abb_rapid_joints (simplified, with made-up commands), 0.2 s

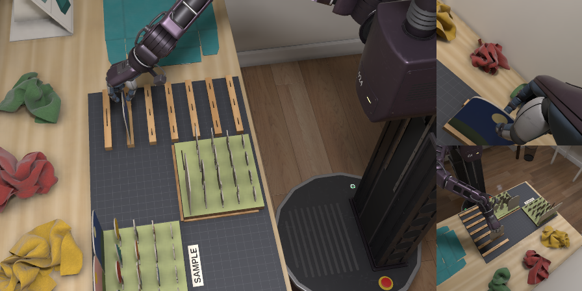R joints 101 30 -121 73 69 -42 61, 670 -156 150, 7 0 -100, 100 -1 7, 7, tips 13 26 104, 13 53 106, 5 37 62, -8 34 55, -18 32 50. Torso joints 657. Base. Camera 571 720 1206, -9 -55 -83, -99 16 0
MoveAbsJ [100.9,30.0,-120.7,73.4,69.3,-41.6,60.7], v10, fine, tool0;
g_MoveTo 6.7;
Set_thumb [12.6,25.6,104.3];
Set_index [12.9,52.9,105.7];
Set_middle [5.3,36.7,62.1];
Set_ring [-8.1,34.0,55.2];
Set_little [-18.3,32.4,49.5];
Set_torso [656.6];
Set_base [0.0,0.0,0.0];

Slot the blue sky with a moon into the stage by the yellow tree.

MoveAbsJ [101.2,29.5,-122.3,73.3,69.5,-40.4,61.6], v40, fine, tool0;
g_MoveTo 6.6;
Set_thumb [12.4,25.5,104.1];
Set_index [12.5,53.2,105.3];
Set_middle [5.3,36.8,61.4];
Set_ring [-8.1,34.1,54.6];
Set_little [-18.0,32.2,49.1];
Set_torso [655.7];
Set_base [-0.1,0.0,0.0];
